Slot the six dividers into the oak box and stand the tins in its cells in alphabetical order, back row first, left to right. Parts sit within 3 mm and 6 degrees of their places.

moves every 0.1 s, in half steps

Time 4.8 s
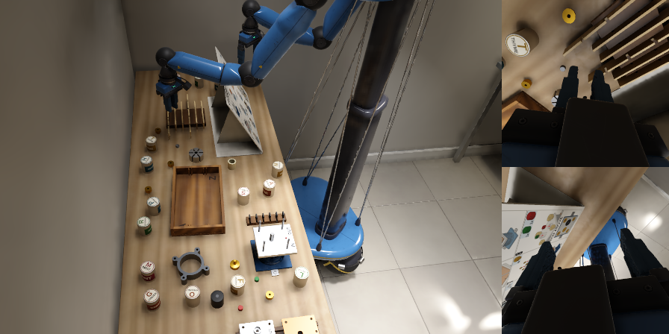C545 R503748665500600500563500578094e580713657 L426763588500600500563500578022e505709575

B503514464
B501508478
hold
hold
hold
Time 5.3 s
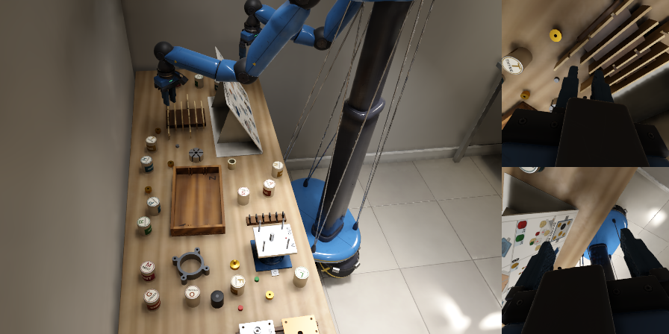C545 R506748670500600500569500573094e581713655 L423763598500600500568500573022e501709580

hold
hold
hold
L495512511500514500500
L491524525500530500500
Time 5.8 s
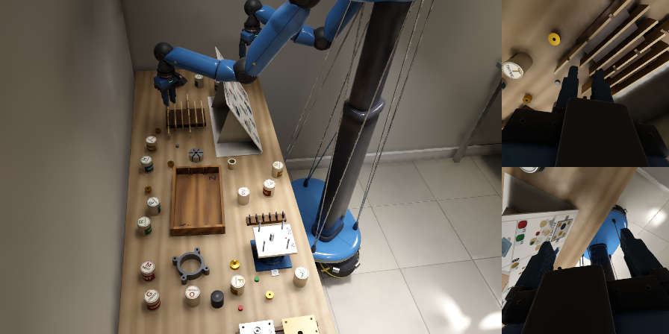C545 R506748669500600500568500573094e581713655 L423764599500600500572500570022e500709580

L485534538500542500500
L481542545500550500500
L480546546500554500500
L481546545500554500500
L485536535502544501500
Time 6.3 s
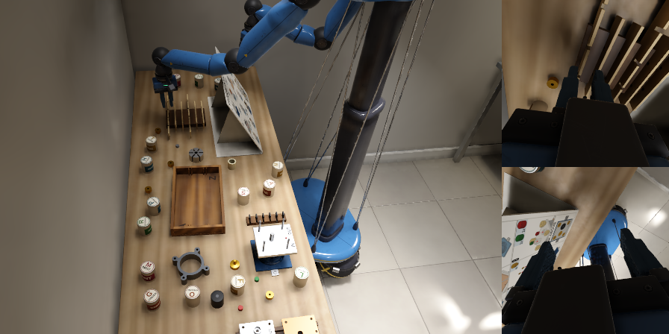C545 R506748670500600500568500573094e581713655 L417777611501600499597499525022e492703586

L491524525502530501500
L497510512502516501500
L500500504
hold
hold
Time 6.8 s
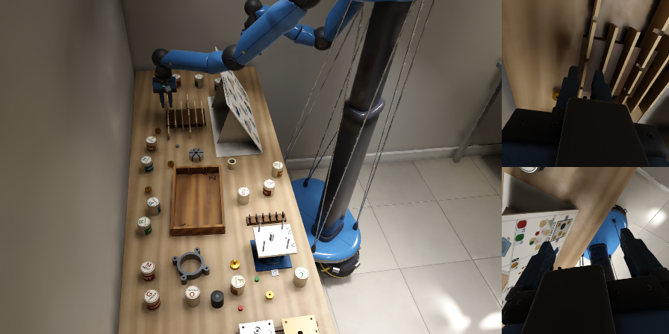C545 R506748669500600500568500573094e581713655 L417779614500600500599500515022e490701588

L502514497
L502530494
L502536494
L502538497499498502500
L501532498
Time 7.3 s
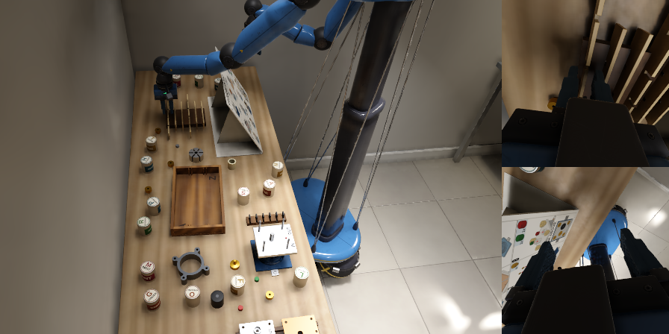C545 R506748669500600500568500573094e581713655 L417788613500600500599500516022e488699589

L500520500500500500500
hold
hold
L500500500
L501500498500500500478
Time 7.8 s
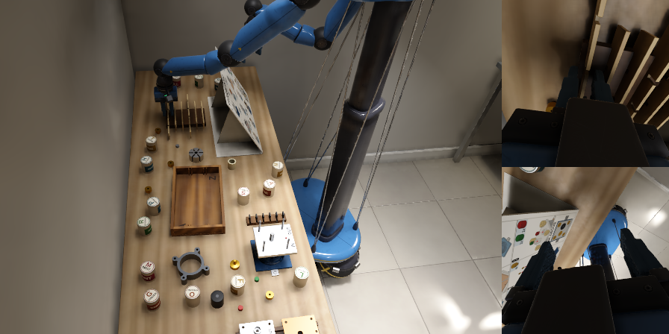C545 R506748669500600500568500573094e581713655 L417790613500600500599500516022e486697589

hold
hold
hold
hold
hold
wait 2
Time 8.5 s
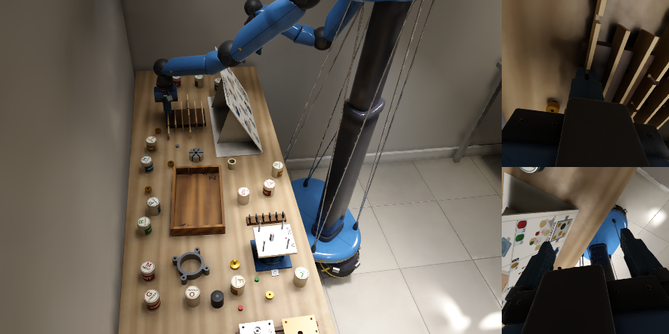C545 R506748669500600500568500573094e581713655 L417790613500600500599500516004e486698589

L499480502
L500456500
L499434494
L498422485
L492426464
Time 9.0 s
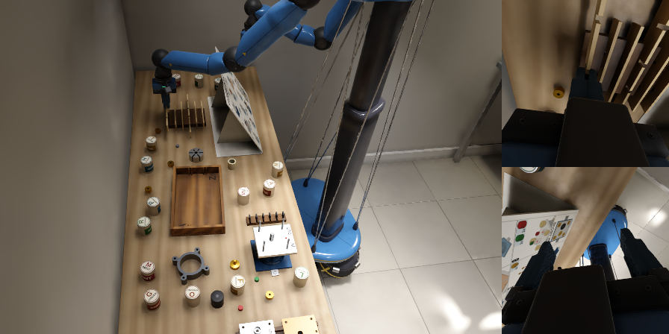C545 R506748669500600500568500573094e581713655 L416776611500600500599500516004e491702587

L487440446
L487458446
L489474458
L495488478
L499496494
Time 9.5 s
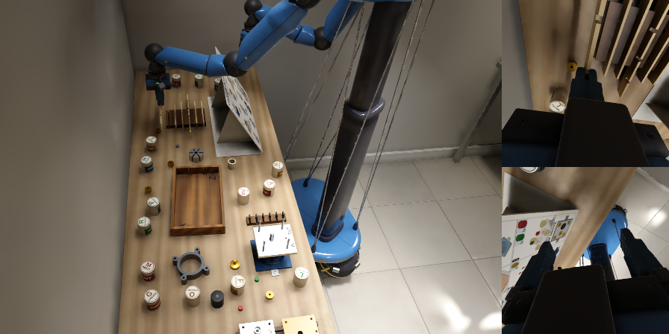C545 R506748669500600500568500573094e581713655 L413766600500600500599500516004e491703582

hold
hold
hold
hold
B498502500
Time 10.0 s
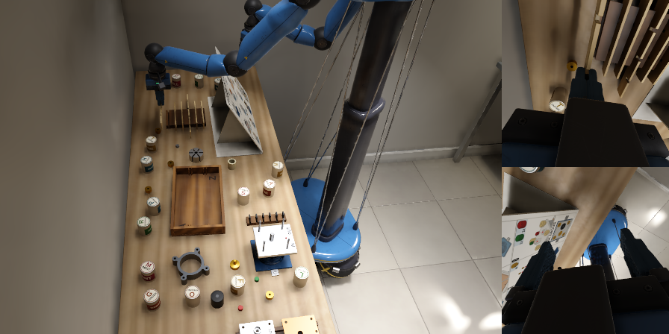C545 R506748669500600500568500573094e581713655 L413766600500600500599500516004e491703582

B494507500
B488514499
B482520499
B477525500
B474529500
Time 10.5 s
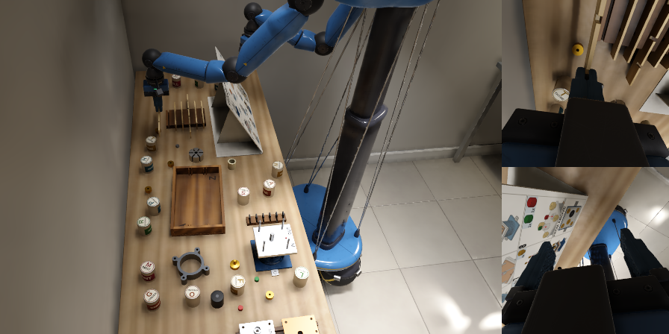C545 R505748656500600500569500573094e581713644 L413766587500600500599500516004e491703571

B473532499
B473532499
B475529500
B478525500
B482520499
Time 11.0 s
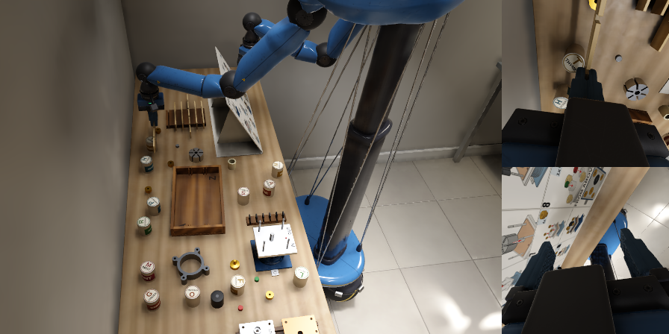C545 R505748634500600500569500573094e580713622 L412766565500600500599500516004e490703549

B488515499
B494508500
hold
hold
hold
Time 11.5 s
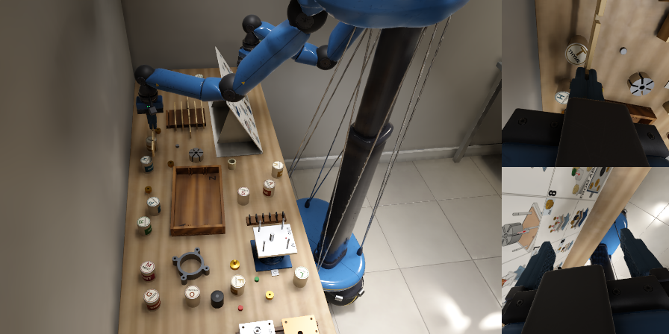C545 R504748631500600500569500573094e579713616 L412766562500600500599500515004e490703544

hold
hold
L500498496
hold
hold
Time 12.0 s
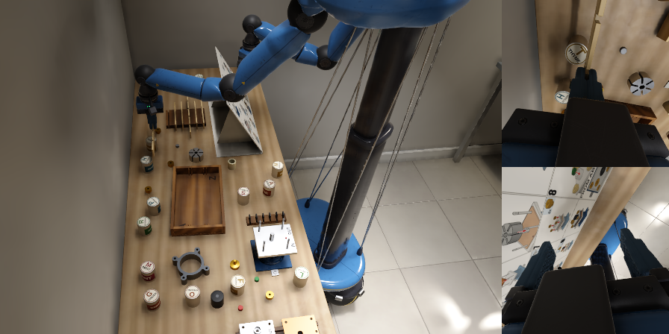C545 R504748631500600500569500573094e579713616 L412766562500600500599500515004e490703544

hold
L503500499
L512500481
L525500461
L539500439500502500500
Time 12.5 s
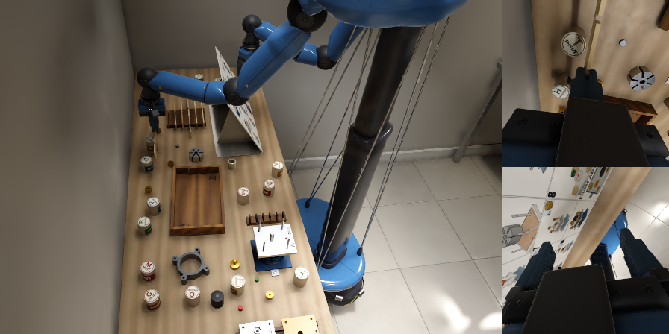C545 R504748631500600500569500573094e579713617 L416766556500600500599500515004e493706541

L548502424
L553502417
L554502416500502500500
L555502414
L555504414498502499500
